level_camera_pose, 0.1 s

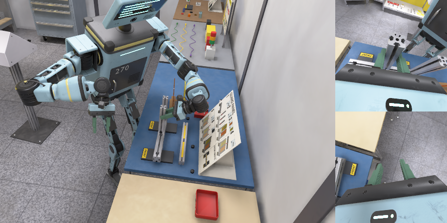R -255 814 852, -2 88 -47, -91 -21 -36, 48. L 30 847 1022, -87 49 9, 11 0 99, 30. Base. Camera 1043, 4 63 78, 100 -6 0
R436703463498588453409479464048 L508712505413549509511500599030 B500500500

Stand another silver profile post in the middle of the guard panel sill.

L508712505413549509511500599001
